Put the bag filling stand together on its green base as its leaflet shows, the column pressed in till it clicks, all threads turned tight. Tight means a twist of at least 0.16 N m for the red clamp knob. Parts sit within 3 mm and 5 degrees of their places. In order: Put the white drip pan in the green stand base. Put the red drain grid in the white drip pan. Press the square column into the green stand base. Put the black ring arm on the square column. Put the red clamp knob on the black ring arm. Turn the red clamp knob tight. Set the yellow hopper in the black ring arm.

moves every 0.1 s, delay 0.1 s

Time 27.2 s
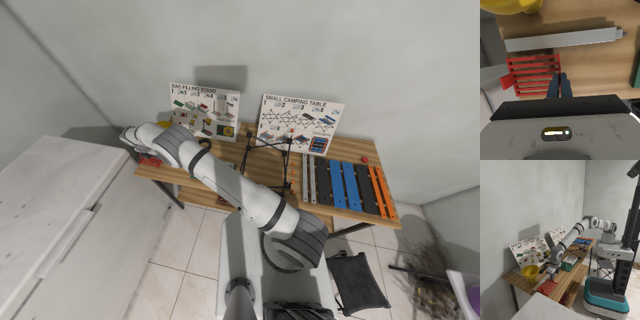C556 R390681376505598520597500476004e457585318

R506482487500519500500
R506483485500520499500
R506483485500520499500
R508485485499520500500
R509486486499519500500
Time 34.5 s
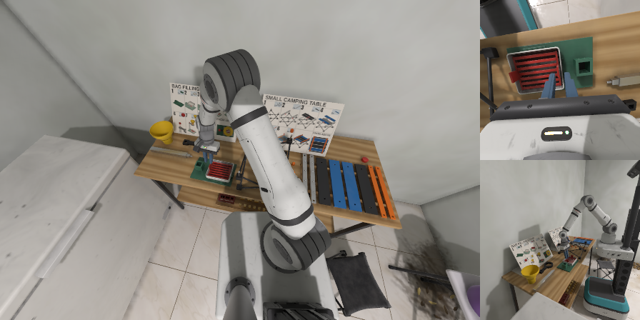C556 R460674365491597479404498530022e496545329

R478481515496518506500
R474490514496519506500
R472498513496519506500
R472504512496519506500
R473506511496519507500
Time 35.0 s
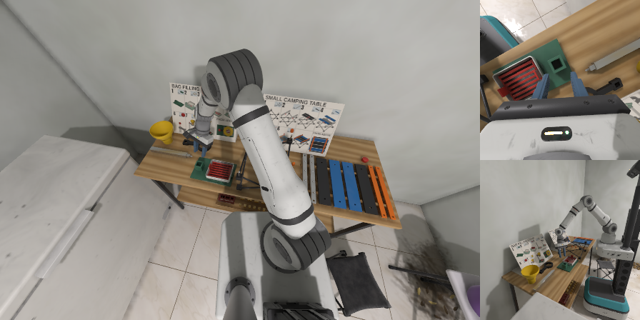C556 R447667372474594478420492560042e498545330

R474509510496518507500
R475510510496518506500
R475511509496519506500
R475511510497519507500
R475510509497519507500
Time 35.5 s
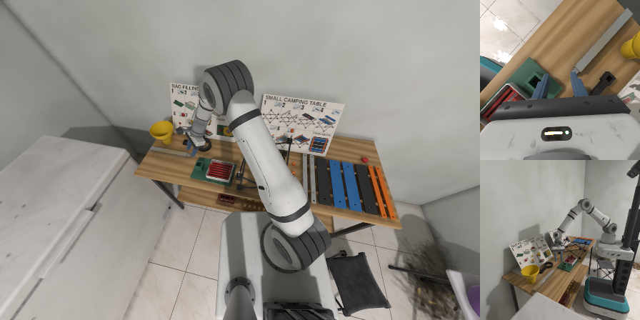C556 R434673378457589483446490584042e494552334

R475510510496518506500
R475509511496518506500
R475508511497519506500
R474506511497519506500
R473506512497519506500
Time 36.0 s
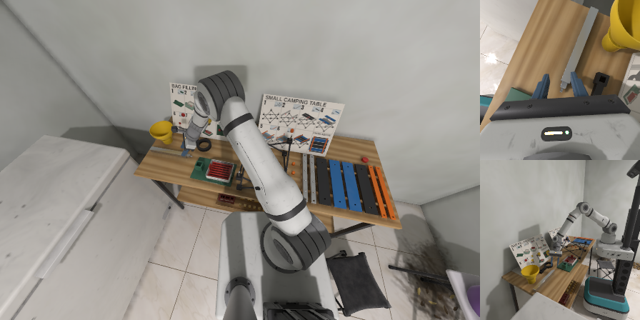C556 R420677383444582495478492597042e489559336

R472507513496519506500
R472507513496518506500
R474508511497516506500
R477510509498514505500
R483510507498511504500
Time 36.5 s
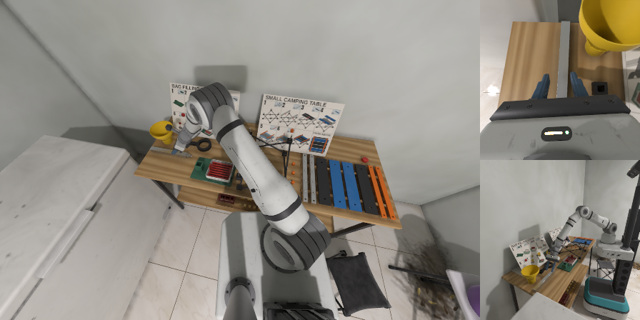C556 R406682389436576508511498599042e483566336

R489508504499507503500
R495504502500504502500
R497501501500502501500
hold
R500500500
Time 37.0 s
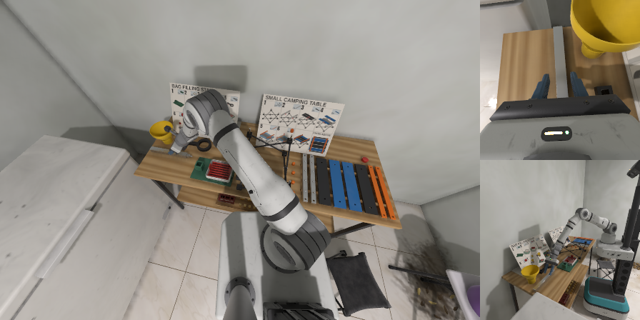C556 R401685391434574514520500598042e479571336

hold
hold
hold
R494506502
R488513504
R484519504
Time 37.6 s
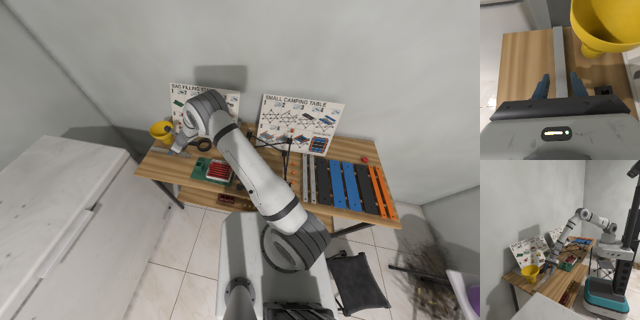C556 R401685392434574514520500598042e478572337

R484519503
R487515502
R490510502
R495505502
hold
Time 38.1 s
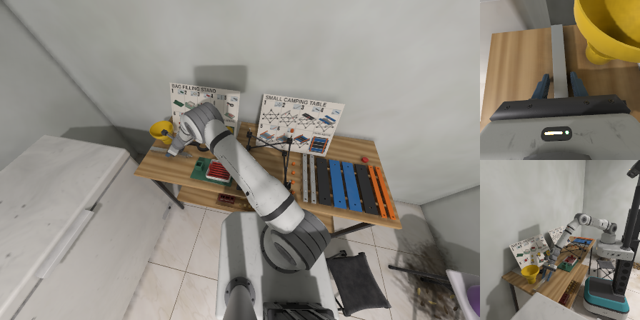C556 R394694393434574513520500598042e474582337

hold
R500499500500500500460
R500499500500500500460
R500499500500500500460
R500500499500500500460
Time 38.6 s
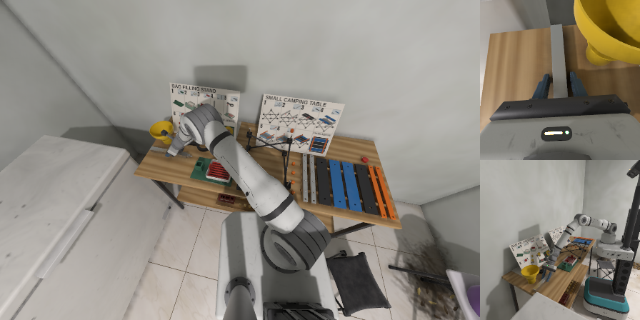C556 R393694393434574513520500598036e474583338

hold
hold
hold
R500500500
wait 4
R500490500501499499500
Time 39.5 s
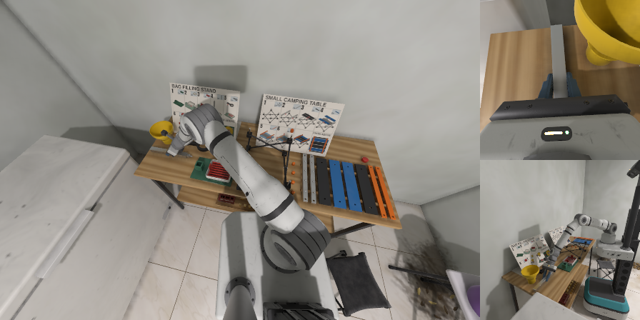C556 R393694393434574513520500598025e474583338

R501481499502498497500
R504474497504495494500
R508474493506492491500
R511475491507491488500
R513477489508490487500
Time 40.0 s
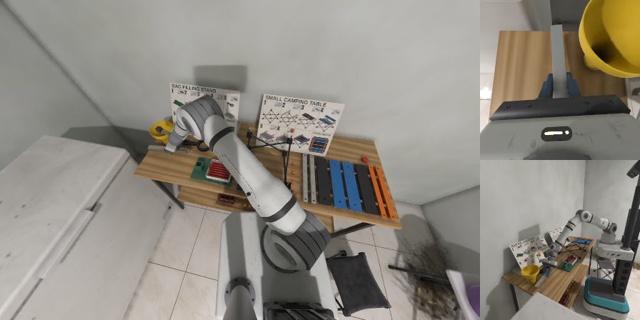C556 R396684391441580513511492599025e475575335

R514478489508489487500
R515479490508489487500
R516480489508489486500
R515481489509489486500
R515482490509489487500
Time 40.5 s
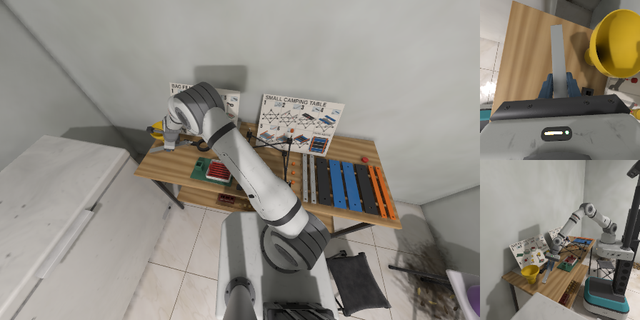C556 R403673386459590516488477597025e477561327

R516482491508489487500
R516482491508490487500
R517483491508490486500
R517483492509489486500
R516483492509489487500
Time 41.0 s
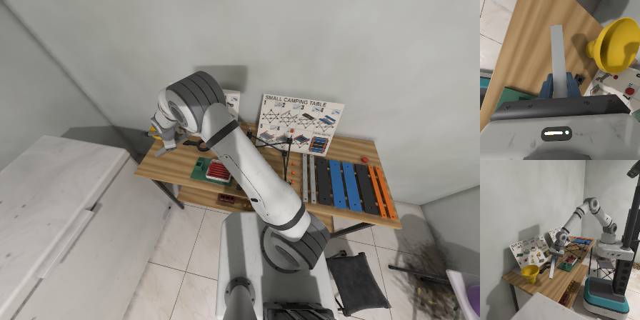C556 R412664381477594524463469587025e479551320

R516483493508489487500
R517483493508489487500
R517482493509490487500
R517483493509490487500
R517483493508489486500
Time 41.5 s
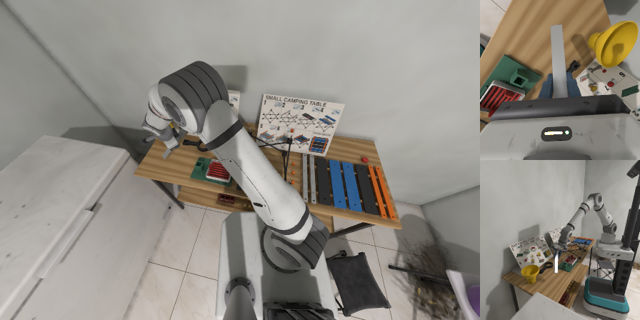C556 R420655378493593536439467572025e481543312

R518483493508489486500
R519483493508490487500
R519483492508490487500
R520485491508489487500
R520487490509489487500
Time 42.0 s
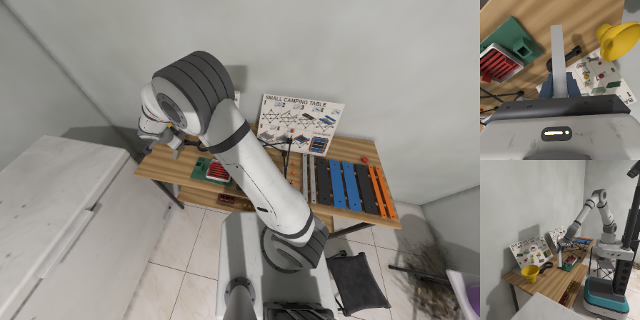C556 R430647374506587550420475554025e484537305

R521490489509489487500
R523494488508490487500
R523502488508490487500
R522508488508490487500
R516513491507491488500
